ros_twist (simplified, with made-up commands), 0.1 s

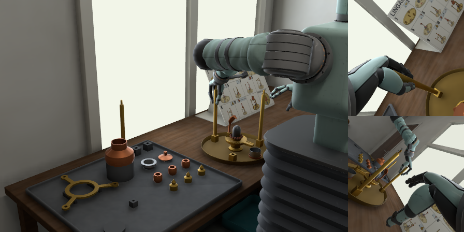R 378 -370 152, 36 52 -78, 44 64 63, 81, tips 13 -9 103, 20 89 104, 5 89 105. L 531 -127 182, 0 0 -100, -94 34 0, 7, tips 13 -29 104, 21 -48 105, 5 -48 105. Base. Camera -409 1063 698, 66 -66 -36, -71 -70 0

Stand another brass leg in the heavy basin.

right_twist: {linear: {x: 0.000, y: 0.000, z: 0.000}, angular: {x: 0.00, y: 0.00, z: 0.00}}
right_gripper: {position: 0.081}
right_thumb: {thumb_x: 0.000, thumb_y: 0.000, thumb_z: 0.000}
right_index: {index_x: 0.000, index_y: 0.000, index_z: 0.000}
right_middle: {middle_x: 0.000, middle_y: 0.000, middle_z: 0.000}
left_twist: {linear: {x: 0.004, y: -0.003, z: -0.018}, angular: {x: 0.00, y: 0.00, z: 0.00}}
left_gripper: {position: 0.000}
left_thumb: {thumb_x: 0.000, thumb_y: 0.000, thumb_z: 0.000}
left_index: {index_x: 0.000, index_y: 0.000, index_z: 0.000}
left_middle: {middle_x: 0.000, middle_y: 0.000, middle_z: 0.000}
cmd_vel: {linear: {x: 0.000, y: 0.000}, angular: {z: 0.00}}
